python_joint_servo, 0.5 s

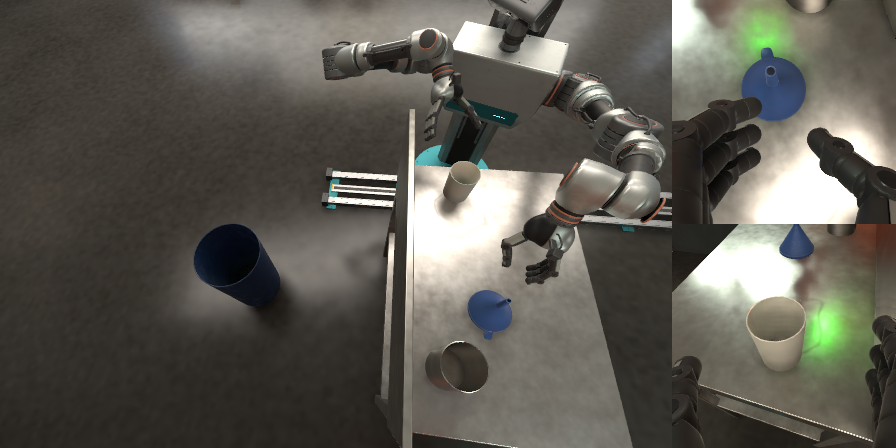R joints 104 43 -60 129 -102 75 -38, 452 -51 663, 66 56 -51, 65 -76 0, 126, tips 0 -76 145, 23 74 147, 0 74 146, -23 74 147. L joints 115 17 -95 31 -85 85 -78, 796 221 658, 45 -2 -90, -4 -100 0, 35, tips 0 28 145, 23 -26 146, 0 -26 146, -23 -26 146. Torso joints 422. Base. Camera 1185 -12 1368, -38 -26 -89, -47 88 -6
right.servo_j([1.815, 0.750, -1.051, 2.249, -1.786, 1.303, -0.662])
right.gripper.move(0.126)
right.move_thumb(0.000, -0.076, 0.145)
right.move_index(0.023, 0.074, 0.147)
right.move_middle(0.000, 0.074, 0.146)
right.move_ring(-0.023, 0.074, 0.147)
left.servo_j([2.000, 0.296, -1.661, 0.549, -1.485, 1.488, -1.361])
left.gripper.move(0.035)
left.move_thumb(0.000, 0.028, 0.145)
left.move_index(0.023, -0.026, 0.146)
left.move_middle(0.000, -0.026, 0.146)
left.move_ring(-0.023, -0.026, 0.146)
torso.move(0.422)
base.move(0.000, 0.000, 0.000)

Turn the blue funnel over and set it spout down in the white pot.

right.move_thumb(0.000, -0.075, 0.145)
right.move_index(0.023, 0.073, 0.146)
left.servo_j([1.911, 0.356, -1.662, 0.629, -1.559, 1.193, -1.332])
left.gripper.move(0.026)
left.move_thumb(0.000, 0.020, 0.143)
left.move_index(0.023, -0.021, 0.146)
left.move_middle(0.000, -0.021, 0.146)
left.move_ring(-0.023, -0.021, 0.146)
